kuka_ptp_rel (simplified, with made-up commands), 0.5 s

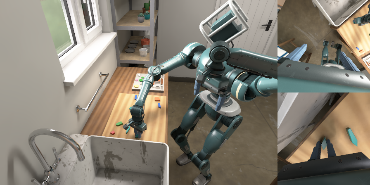R joints 78 3 -106 46 -86 70 20, 571 -50 28, -1 0 -100, 39 -92 0, 20. L joints 149 47 -119 102 -50 100 -132, 381 239 451, 0 0 -100, 0 -100 0, 110. Torso joints 401. Base. Camera 867 614 887, -35 -74 -58, -90 44 -3

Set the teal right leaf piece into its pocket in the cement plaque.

R: PTP_REL {A1 1.50, A2 1.17, A3 0.24, A4 2.60, A5 0.18, A6 0.94, A7 1.20}
R: GRIP(0.0)
